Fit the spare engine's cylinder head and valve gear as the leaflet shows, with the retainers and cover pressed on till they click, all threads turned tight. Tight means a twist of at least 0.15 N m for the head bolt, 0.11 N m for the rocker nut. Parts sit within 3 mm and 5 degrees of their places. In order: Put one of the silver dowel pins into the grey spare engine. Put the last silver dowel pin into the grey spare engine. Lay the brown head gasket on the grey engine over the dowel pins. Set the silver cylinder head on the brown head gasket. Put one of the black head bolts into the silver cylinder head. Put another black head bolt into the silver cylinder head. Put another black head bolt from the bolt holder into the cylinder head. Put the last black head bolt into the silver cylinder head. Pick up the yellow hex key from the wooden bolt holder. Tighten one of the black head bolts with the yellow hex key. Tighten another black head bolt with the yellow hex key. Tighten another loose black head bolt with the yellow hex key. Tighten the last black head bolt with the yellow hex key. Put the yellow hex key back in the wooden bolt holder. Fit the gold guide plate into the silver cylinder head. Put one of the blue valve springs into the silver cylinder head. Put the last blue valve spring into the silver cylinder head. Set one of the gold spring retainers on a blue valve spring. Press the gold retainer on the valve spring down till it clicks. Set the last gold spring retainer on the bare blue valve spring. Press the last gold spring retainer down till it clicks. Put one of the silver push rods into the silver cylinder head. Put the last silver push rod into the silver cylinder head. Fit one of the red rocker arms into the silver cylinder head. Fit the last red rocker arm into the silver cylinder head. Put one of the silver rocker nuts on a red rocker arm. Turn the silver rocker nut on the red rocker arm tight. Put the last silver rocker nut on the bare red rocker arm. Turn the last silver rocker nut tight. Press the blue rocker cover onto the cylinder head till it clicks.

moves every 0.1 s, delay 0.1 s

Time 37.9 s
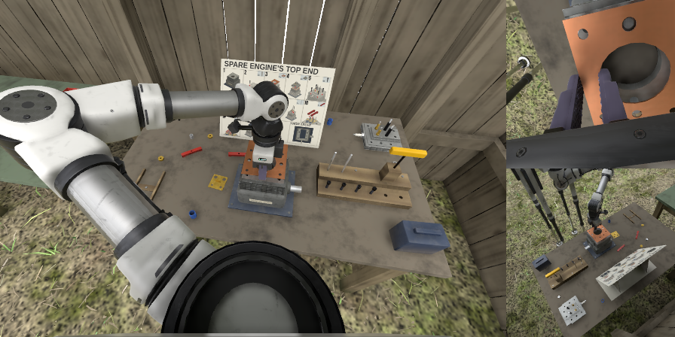C553 R505632339498599489516511598018e429552302 E500554

R500502500
R500505500
R500508500
R500508500
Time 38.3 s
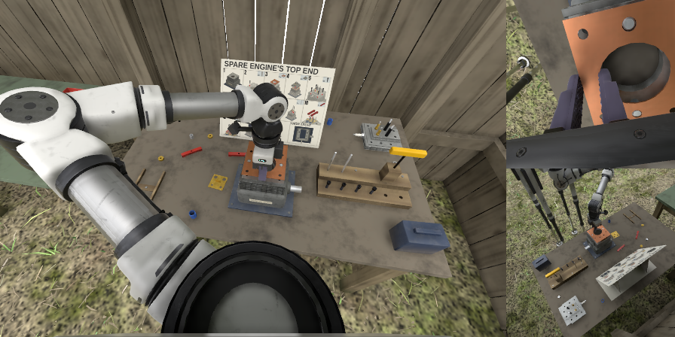C553 R505633339499599489516511598018e429552303 E500554

R499508500
R500507500
hold
hold
